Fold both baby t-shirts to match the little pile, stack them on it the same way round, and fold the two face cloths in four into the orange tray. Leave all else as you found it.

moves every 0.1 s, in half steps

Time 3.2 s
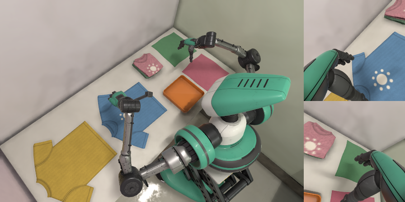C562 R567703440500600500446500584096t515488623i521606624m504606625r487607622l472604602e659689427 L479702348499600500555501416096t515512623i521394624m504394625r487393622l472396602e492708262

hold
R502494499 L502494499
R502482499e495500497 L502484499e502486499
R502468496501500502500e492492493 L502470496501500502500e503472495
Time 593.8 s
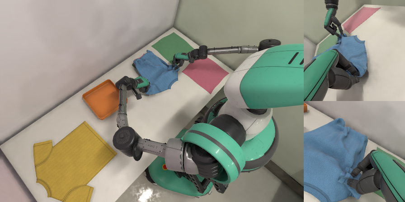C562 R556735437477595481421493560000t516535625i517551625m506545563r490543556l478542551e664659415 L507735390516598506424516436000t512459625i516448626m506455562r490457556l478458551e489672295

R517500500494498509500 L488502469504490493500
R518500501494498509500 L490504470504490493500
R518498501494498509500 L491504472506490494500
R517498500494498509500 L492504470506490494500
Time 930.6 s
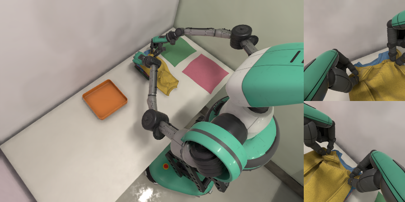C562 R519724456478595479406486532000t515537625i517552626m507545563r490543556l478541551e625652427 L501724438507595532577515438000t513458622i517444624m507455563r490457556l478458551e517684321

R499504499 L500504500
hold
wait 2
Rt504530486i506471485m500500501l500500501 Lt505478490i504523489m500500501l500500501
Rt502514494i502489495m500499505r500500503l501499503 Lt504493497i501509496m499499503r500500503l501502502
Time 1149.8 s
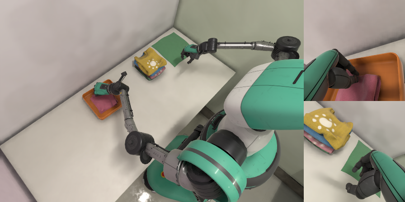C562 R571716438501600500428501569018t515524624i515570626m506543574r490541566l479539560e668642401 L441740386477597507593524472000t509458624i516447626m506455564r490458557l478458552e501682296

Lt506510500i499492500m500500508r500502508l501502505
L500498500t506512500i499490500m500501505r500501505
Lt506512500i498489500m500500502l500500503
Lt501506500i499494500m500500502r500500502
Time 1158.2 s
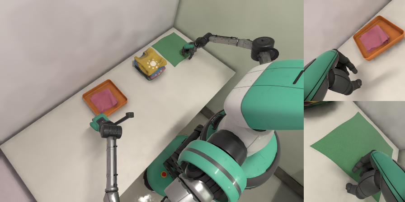C562 R583744470513598489424517562018t515524624i515569626m506543574r490540566l479539560e648652409 L459709323500600500566499425006t515469625i515438625m506457574r490459566l478461559e490654221

hold
R504502496
R511502489
R519502480i500501500
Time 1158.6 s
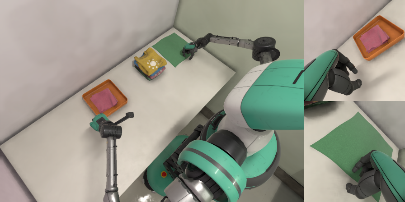C562 R584744469513598489424517563018t515524624i515569626m506543574r490540566l479539560e650651409 L459709323500600500566499425006t515469625i515438625m506457574r490459566l478461559e490654221

R528500471
R535500467
R536498463
R538498461500500500500
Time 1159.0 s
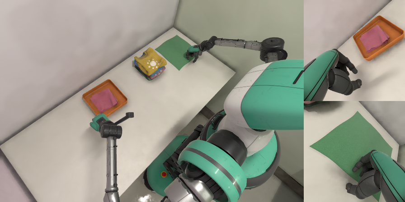C562 R591743462513599489424517563018t515524624i515570626m506543574r490540566l479539560e657649406 L459709323500600500566499425006t515469625i515438625m506457574r490459566l478461559e490654221

R536498460
R536500463
R533500463
R535502464
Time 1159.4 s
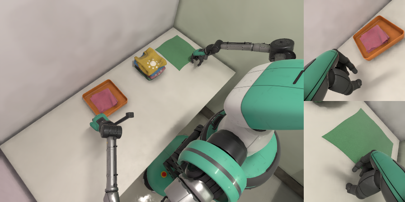C562 R599743455513599489424517563018t515524624i515570626m506543574r490540566l479539560e666646402 L459709323500600500566499425006t515469625i515438625m506457574r490459566l478461559e490654221

R535504464
R533504466
R533504466i500499500
R532504467
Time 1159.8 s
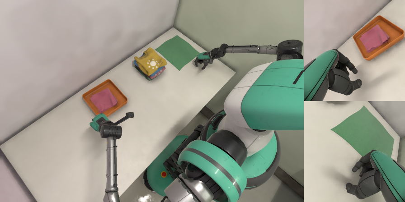C562 R605744448513599490424516563018t515524624i515570626m506543574r490540566l479539560e672643397 L459709323500600500566499425006t515469625i515438625m506457574r490459566l478461559e490654221

R532500467
R531498468
R529498470
R528500468
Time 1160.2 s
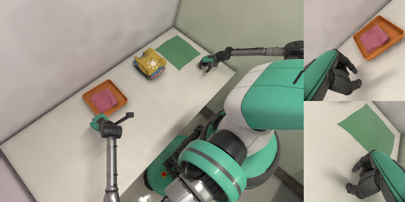C562 R612743442513599489424517563018t515524624i515570626m506543574r490540566l479539560e677640393 L459709323500600500566499425006t515469625i515438625m506457574r490459566l478461559e490654221

R529500470
R528502471
R526504473
R524504470
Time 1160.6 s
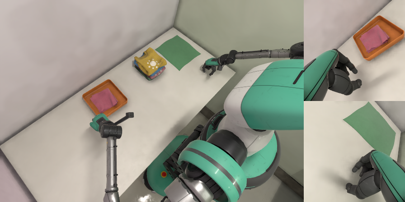C562 R617743437513599489424517563018t515524624i515570626m506543574r490540566l479539560e681637389 L459709323500600500566499425006t515469625i515438625m506457574r490459566l478461559e490654221

R522504466
R518502459499498499500
R509500450
R498498448499498499500
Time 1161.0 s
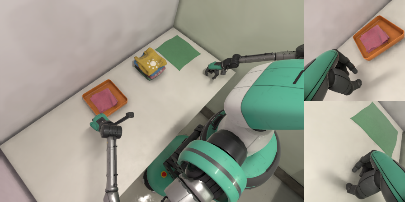C562 R620743428513599489423517562018t515524624i515570626m506543574r490540566l479539560e684633385 L459709323500600500566499425006t515469625i515438625m506457574r490459566l478461559e490654221

R488498449
R481500456500498500500
R474502464
R468504469
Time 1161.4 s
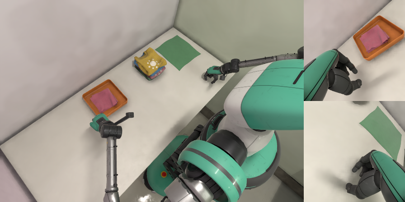C562 R617743420513599490423517561018t515524624i515569626m506543574r490540566l479539560e685633383 L459709323500600500566499425006t515469625i515438625m506457574r490459566l478461559e490654221

R467504471499498499500
R466504469i500501500
R464504468
R464504468499498501500
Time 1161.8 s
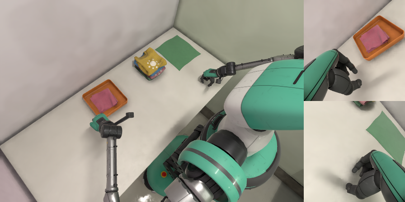C562 R610743413514599490422517561017t515524624i515568625m506543574r490540566l479539560e684635385 L459709323500600500566500425006t515469625i515438625m506457574r490459566l478461559e490654221

R466504472i499503500
R469504478i499504501
R473504482
R483504486i500504501
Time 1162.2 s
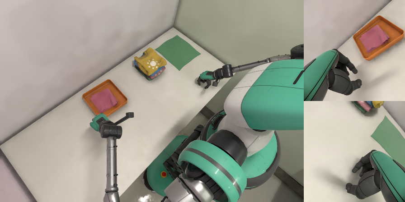C562 R604743409513599490422516560017t515524624i515568625m506543574r490540566l479539560e682637387 L459709323500600500566500425006t515469625i515438625m506457574r490459566l478461559e490654221

Ri500505501
hold
hold
R497492506i500505501
